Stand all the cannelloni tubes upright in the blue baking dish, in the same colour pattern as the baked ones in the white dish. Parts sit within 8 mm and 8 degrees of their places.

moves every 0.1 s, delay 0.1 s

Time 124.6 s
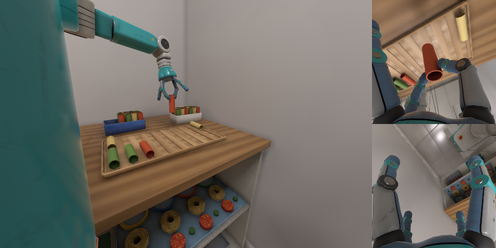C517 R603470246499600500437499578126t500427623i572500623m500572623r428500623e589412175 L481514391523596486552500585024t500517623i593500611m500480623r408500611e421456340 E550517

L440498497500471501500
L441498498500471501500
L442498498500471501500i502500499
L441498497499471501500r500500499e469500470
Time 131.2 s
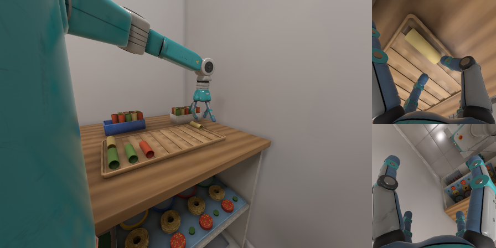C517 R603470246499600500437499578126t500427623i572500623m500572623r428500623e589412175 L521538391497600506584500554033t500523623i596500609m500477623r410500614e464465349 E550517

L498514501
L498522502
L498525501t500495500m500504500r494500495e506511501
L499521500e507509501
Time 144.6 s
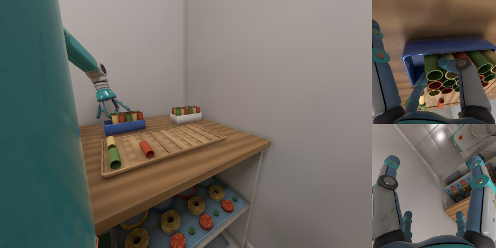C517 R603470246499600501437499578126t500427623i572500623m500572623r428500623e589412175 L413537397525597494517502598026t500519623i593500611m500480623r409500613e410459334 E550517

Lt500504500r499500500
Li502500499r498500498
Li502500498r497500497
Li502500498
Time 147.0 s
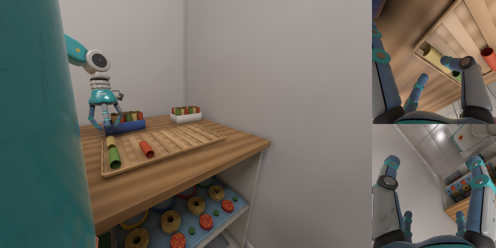C517 R603470246499600500437499578126t500427623i572500623m500572623r428500623e589412175 L433537353509599486584500554033t500523623i596500609m500477623r404500609e389455308 E550517

hold
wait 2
L500507499
L500515499
L500522499
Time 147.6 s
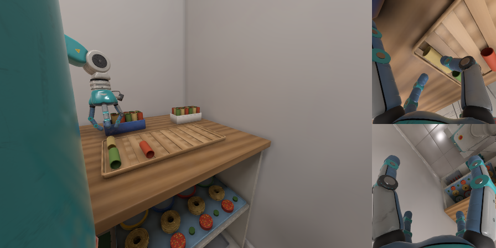C517 R603470246499600501437499578126t500427623i572500623m500572623r428500623e589412175 L433540353509598485584500554033t500523623i596500609m500477623r404500609e390455309 E550517

L499526499t500496500m500505500
L499522499t500495500m500506500e505504511
L499514500t500495500
L500506500t500495500m500506500
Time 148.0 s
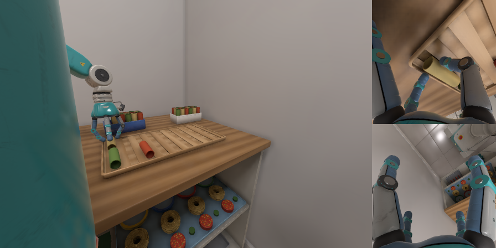C517 R603470246499600501437499578126t500427623i572500623m500572623r428500623e589412175 L433550353509598485584500554026t500520623i596500609m500480624r404500609e392456313 E550517

Lt500499500m500503499
L500500500t500499499i499500500r501500501
hold
Lr502500502
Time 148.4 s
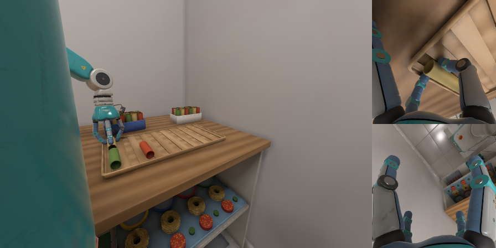C517 R603470246499600501437499578126t500427623i572500623m500572623r428500623e589412175 L433551353509599485584500554023t500519623i595500610m500482623r404500609e392456314 E550517

L500499499i501500499m500501499
L501492498499500499500
L502483497498500499500
L504474494498500499500
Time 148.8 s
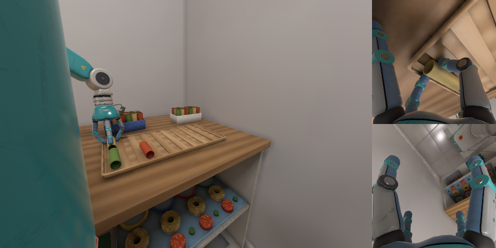C517 R603470246499600500437499578126t500427623i572500623m500572623r428500623e589412175 L433549352510598484584500554024t500519623i592500612m500481623r406500611e391456312 E550517

L505468491498500499500r499500499
L505465490498500498500e491500482
L504463491498499498500e491502483
L500457498499496499500r499500499e493500485
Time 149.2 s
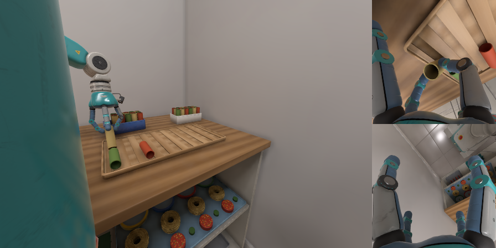C517 R603470246499600500437499578126t500427623i572500623m500572623r428500623e589412175 L435535349512598482584500554024t500519623i592500612m500481623r406500611e387455305 E550517

L495452506499491500500e495498488
L489461515499481500500e498498493
L484472522499472500500e499497496
L481485525500468500500e501496499
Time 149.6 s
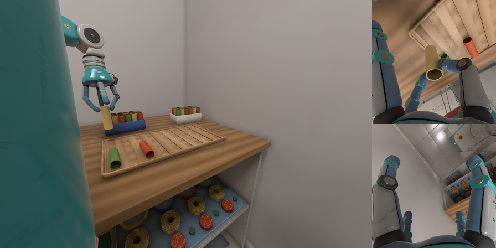C517 R603470246499600500437499578126t500427623i572500623m500572623r428500623e589412175 L432517353516597484571500571024t500519623i592500612m500482623r407500612e386454301 E550517

L481493527500467499500e501498501
L482496527500467499500e502499503
L482497526500468500500m500502500e502498504
L482498526500468500500
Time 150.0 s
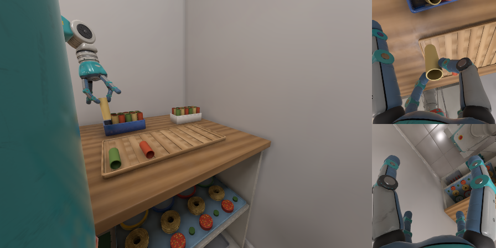C517 R603470246499600500437499578126t500427623i572500623m500572623r428500623e589412175 L425514365523597494528500596024t500519623i592500612m500481623r407500612e387453302 E550517

L482498525500468499500
L482498526500467500500
L482498526500468500500
L484498524500470500500e504500508
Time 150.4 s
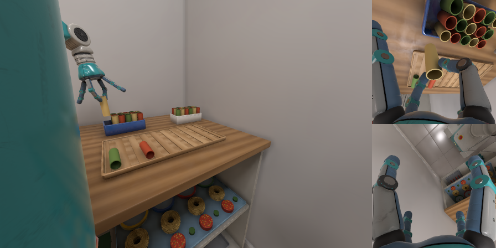C517 R603470246499600501437499578126t500427623i572500623m500572623r428500623e589412175 L417514377523597505479500598024t500519623i592500612m500481623r407500612e389451305 E550517

L485498522500472500500
L489498516501479500500
L492498510501487500500
L496498505500494500500
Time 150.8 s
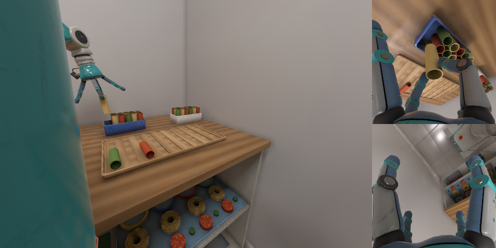C517 R603470246499600500437499578126t500427623i572500623m500572623r428500623e589412175 L411514385520597513445500584024t500519623i592500612m500481623r407500612e390451308 E550517

hold
hold
L500499499
L500500499t500498499m500504498
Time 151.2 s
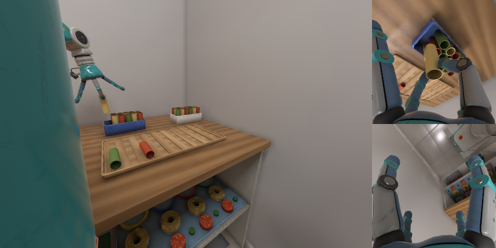C517 R603470246499600501437499578126t500427623i572500623m500572623r428500623e589412175 L411514386520597514442500582024t500519623i592500612m500481623r407500612e390451308 E550517

L500505500497500502500t500497499i501500499m500505498r500500499
L501510501494500504500i500500499r501500501
L502516501495500503500i499500500
L502519501t500497499
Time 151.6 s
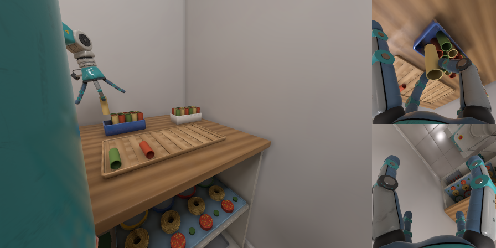C517 R603470246499600500437499578126t500427623i572500623m500572623r428500623e589412175 L411517387516598508442503582023t500518623i590500614m500482623r409500613e393451312 E550517

L501517500
L500515500
L500515500
L501515500
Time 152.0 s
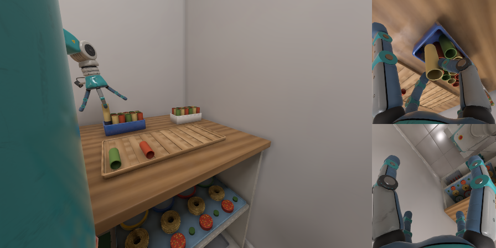C517 R603470246499600501437499578126t500427623i572500623m500572623r428500623e589412175 L411525387516598508442503582023t500518623i587500616m500482623r409500613e394452314 E550517

L500516499
L499517499e501506504
L499515499501500499500
L499512500502500497500
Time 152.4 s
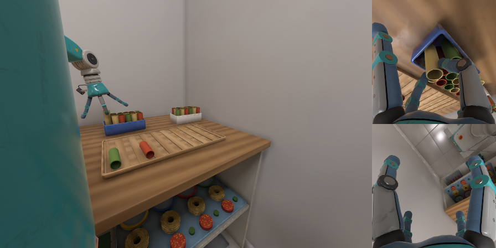C517 R603470246499600500437499578126t500427623i572500623m500572623r428500623e589412175 L411533387516598508442503582023t500518623i587500616m500482623r408500613e394453316 E550517

L499510499502500497500
L499508499502500498500i503500498m500503499r501500500
L500504500t500499500i501500499m500501500r501500500
L500501500500500499500t500501500i501500500m500499500r499500500
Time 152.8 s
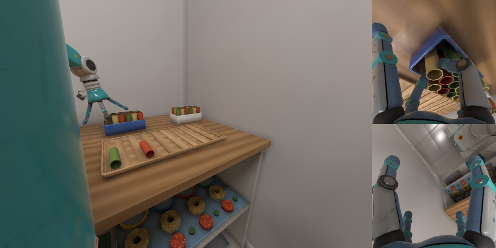C517 R603470246499600501437499578126t500427623i572500623m500572623r428500623e589412175 L411537387520597511442503582022t500518623i588500616m500482623r410500613e394454316 E550517

Lt500503500m500498500
Lt500504500i499500501m500496500
Li499500501
Lt500502500i503500498m500497500r499500500
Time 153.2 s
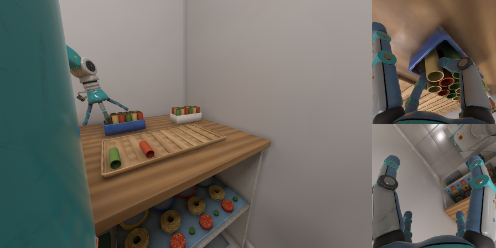C517 R603470246499600501437499578126t500427623i572500623m500572623r428500623e589412175 L411537387520597510443503582028t500521623i587500616m500479623r408500612e394454316 E550517

Lt500501500i506500496r497500498
Lt500501500i507500494r496500497
Li506500495
Li506500495
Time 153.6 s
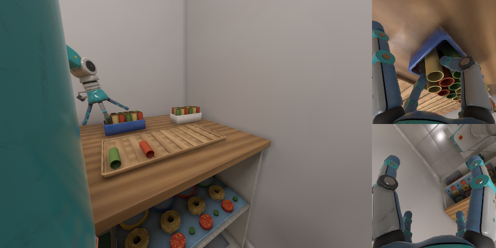C517 R603470246499600500437499578126t500427623i572500623m500572623r428500623e589412175 L411537387520597510443503582032t500523623i591500613m500477623r405500610e394454316 E550517

Li506500495r499500499
Li503500497
L499497500i502500498
L499489500r499500499
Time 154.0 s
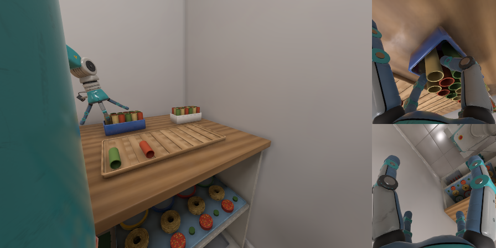C517 R603470246499600500437499578126t500427623i572500623m500572623r428500623e589412175 L411537387520597510443503582032t500523623i595500609m500477623r405500610e394454316 E550517

L500480499r498500498
L505469495500504501500
L511464490501510501500
L522479481501519502500
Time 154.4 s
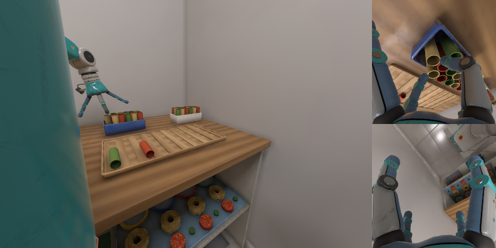C517 R603470246499600500437499578126t500427623i572500623m500572623r428500623e589412175 L414525385520597510448502586032t500523623i596500608m500477623r405500610e392452311 E550517

L533498474501528502500e495501492
L538508470501532502500e496503495
L538509470501532502500e498501498
L539509469501532503500e501500502
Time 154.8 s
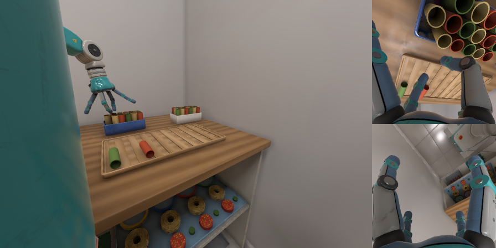C517 R603470246499600500437499578126t500427623i572500623m500572623r428500623e589412175 L429527372519598502491500600032t500523623i596500608m500477623r405500610e391452309 E550517

L539509470501532503500e503501506
L538509470501532502500
L539509470501532502500
L538509469501532502500
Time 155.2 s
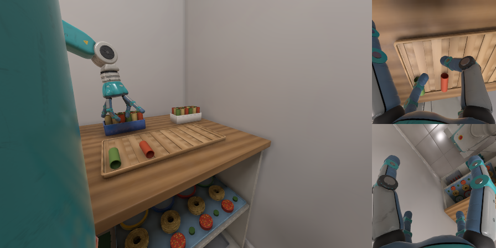C517 R603470246499600500437499578126t500427623i572500623m500572623r428500623e589412175 L447532359514599495539499592032t500523623i596500608m500477623r405500610e393452313 E550517

L539509469501532502500
L537508471501531502500
L534507473501528502500
L525506479501521502500
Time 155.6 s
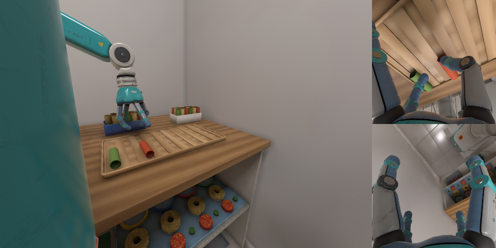C517 R603470246499600500437499578126t500427623i572500623m500572623r428500623e589412175 L463536346508599492577500564032t500523623i596500608m500477623r405500610e399453322 E550517

L516503487501513501500
L507501494500506500500
hold
hold
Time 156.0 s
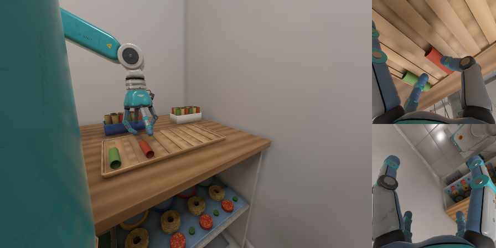C517 R603470246499600501437499578126t500427623i572500623m500572623r428500623e589412175 L467537342506599491584500554032t500523623i596500608m500477623r405500610e402453325 E550517

hold
L500506500
L500514500
L500522500
L500525499t500496500m500504500
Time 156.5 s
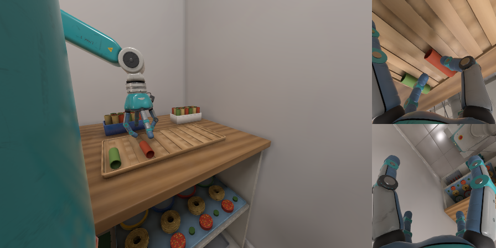C517 R603470246499600501437499578126t500427623i572500623m500572623r428500623e589412175 L467542343506599491584500554032t500523623i596500608m500477623r405500610e405454328 E550517

L500522499t500495500m500505500
L500515500t500495500m500505500
L499507500t500495500m500505500
L499501499t500499499m500502499r499500499
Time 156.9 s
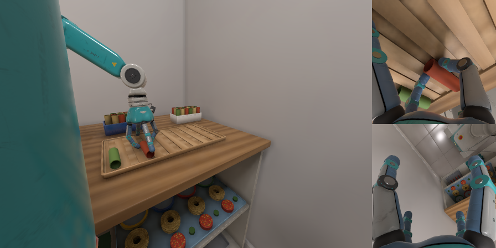C517 R603470246499600500437499578126t500427623i572500623m500572623r428500623e589412175 L467551343505599491584500554024t500519623i596500608m500481623r405500610e407456331 E550517

Li499500501
Li498500502
Lr499500499
L500498499t500499500i498500502
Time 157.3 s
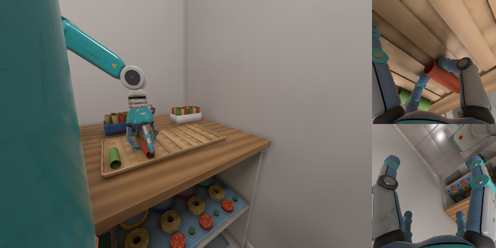C517 R603470246499600500437499578126t500427623i572500623m500572623r428500623e589412175 L467551342505599491584500554024t500519623i595500610m500482623r406500611e407456331 E550517

L501491499498501498500i499500500r499500499
L502483497496501497500r499500499
L503474494495500497500
L504467492495500497500
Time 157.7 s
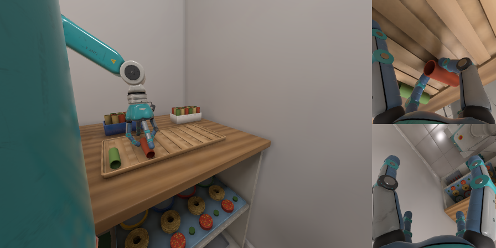C517 R603470246499600500437499578126t500427623i572500623m500572623r428500623e589412175 L468544341509599486584500553024t500519623i591500613m500482623r407500612e405454328 E550517

L504464491495500497500e488499487
L504463491496500498500
L500459497497499499500
L493455504499497499500
